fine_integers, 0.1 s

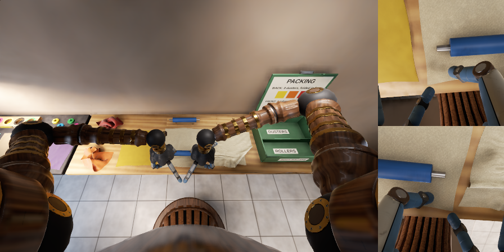R 408 -74 40, -1 0 -100, -65 -76 1, 45, tips 0 -32 178, 146 0 158, 0 32 179, -146 0 158. L 411 141 40, 0 0 -100, 64 -77 1, 45, tips 0 32 179, 146 0 158, 0 -32 179, -145 0 159. Base. Head 0 56. Camera 108 1 872, 56 0 -83, 0 -100 0
40822,-7365,4018,29436,-10792,-108,4470,0,-3225,17847,14556,-4,15769,13,3205,17887,-14571,18,15782,41067,14075,4010,29460,10729,45,4492,0,3250,17856,14594,-3,15752,-16,-3202,17882,-14498,-1,15857,0,0,0,-11,9781

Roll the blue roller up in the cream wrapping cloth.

40873,-7347,3792,29433,-10791,-106,4477,0,-3250,17856,14592,-4,15730,13,3187,17817,-14621,28,15787,41116,14093,3780,29459,10728,45,4526,0,3258,17861,14582,-3,15762,-16,-3240,17896,-14677,-1,15729,1,-2,-2,-7,9779
